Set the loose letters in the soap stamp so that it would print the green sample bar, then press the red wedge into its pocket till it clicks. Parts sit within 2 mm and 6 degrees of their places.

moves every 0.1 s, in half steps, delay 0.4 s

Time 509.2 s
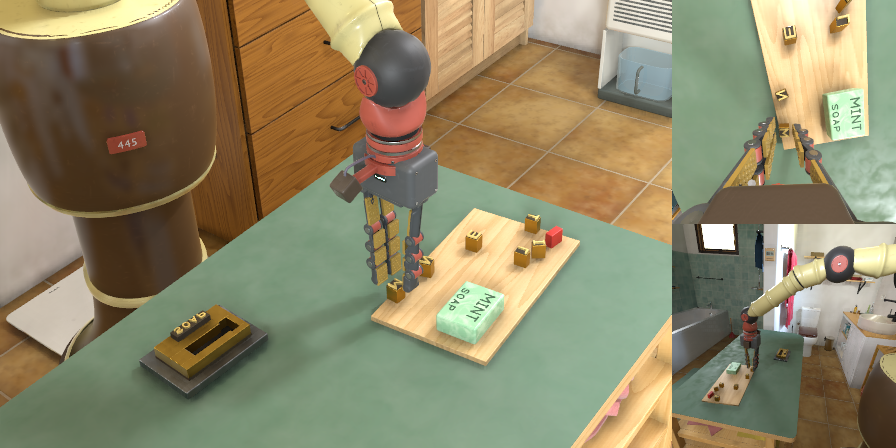C536 R509684479500600500573500432027e450558546

R498488502
R498476502
R498460502
R496450501
R487446495496500497500
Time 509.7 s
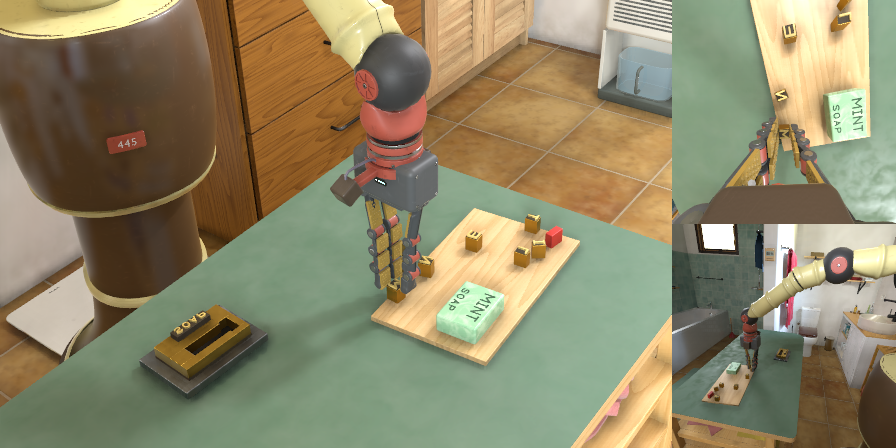C536 R509684479500600500573500432017e450559546

R474450489493500493500
R451454479484500487500
R432458471473500481500
R421468467466500477500
R415480466466500477500
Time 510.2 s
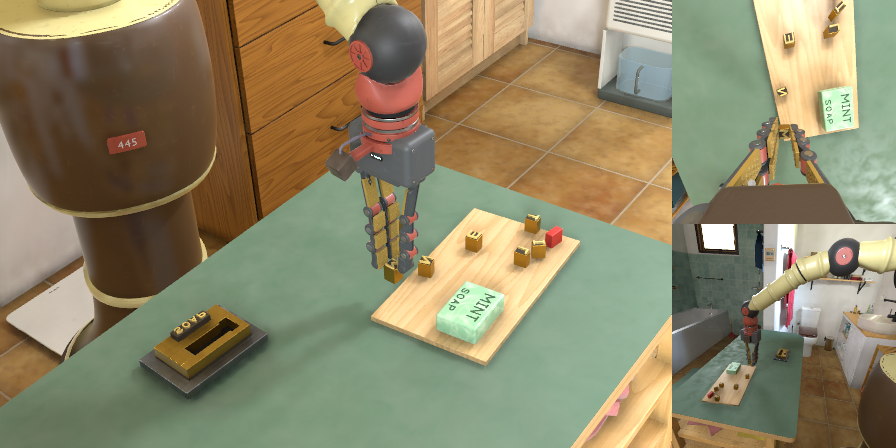C536 R508675478501600499573498432017e448553548

R404488460470500484500
R393492452477500492500
R383496450493500505500
R381502451511500516500
R390508457528500524500
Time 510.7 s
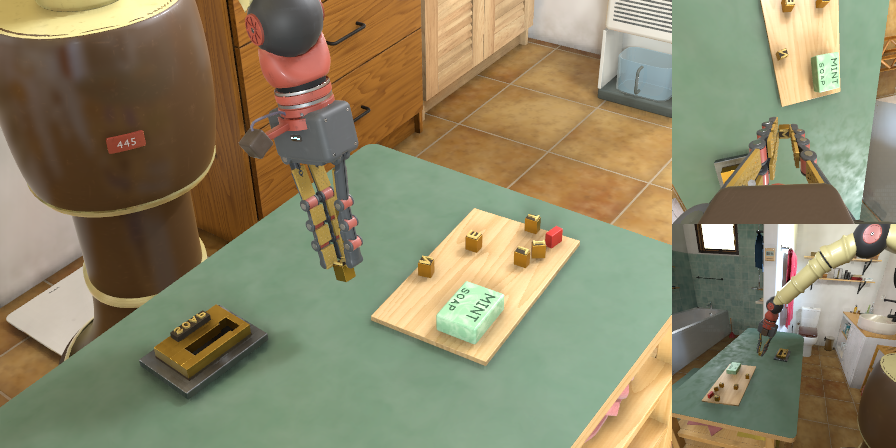C536 R487668469519594473570467437017e429537556

R403514464538500525500
R418516470537500521500
R431520477532500516500
R450516485521500510500
R467510492511500506500
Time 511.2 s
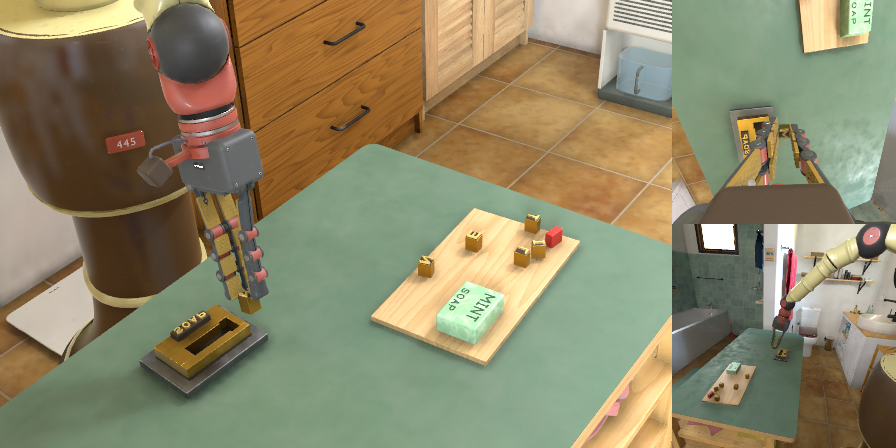C536 R462669459510597480573479435017e420537550

R482502497
hold
hold
hold
R500498502
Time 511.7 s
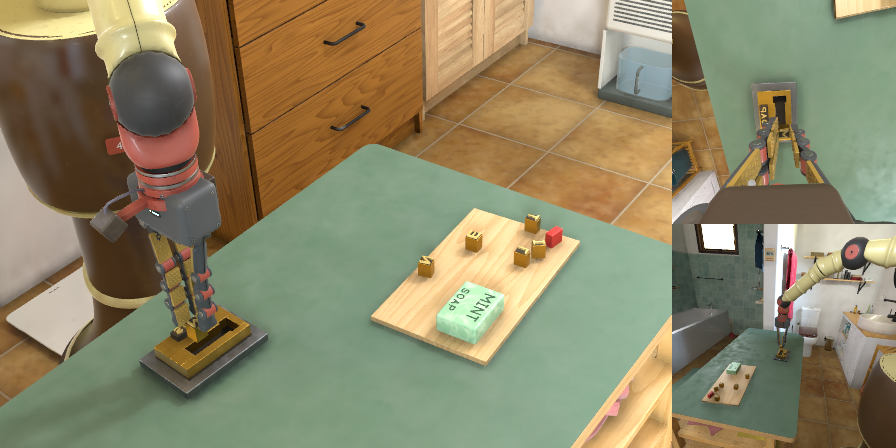C536 R449674453500600500574500433017e418546536

hold
hold
hold
hold
R495502505
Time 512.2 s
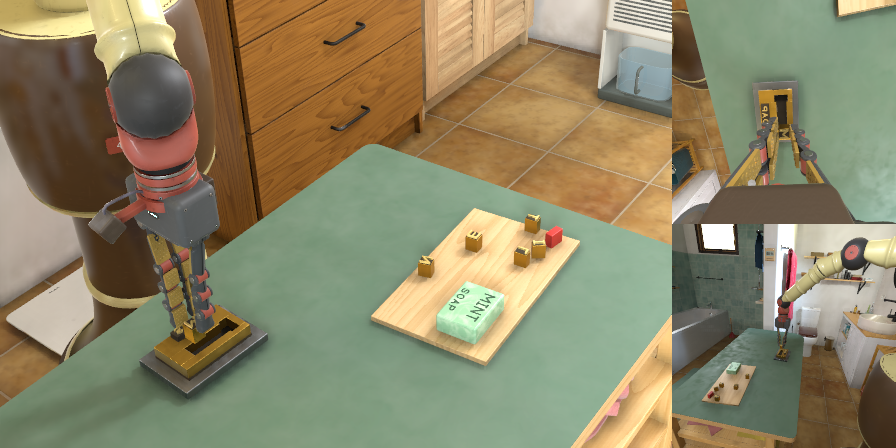C536 R449674453500600500574500433017e418547536

R495508507
R495512505
R497510504
R498510502
R498510502
R498510502
R498508502
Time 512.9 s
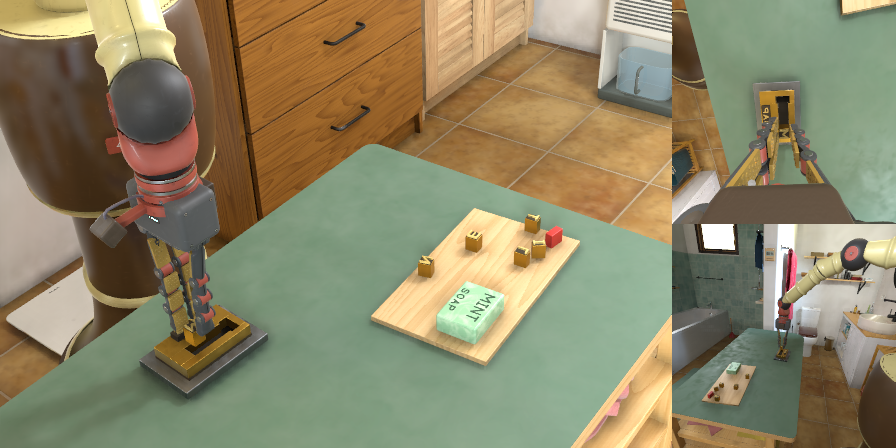C536 R449676454500600500574500433017e418548536

R496506501
R496506501
R496506501
R496508499
R496506499
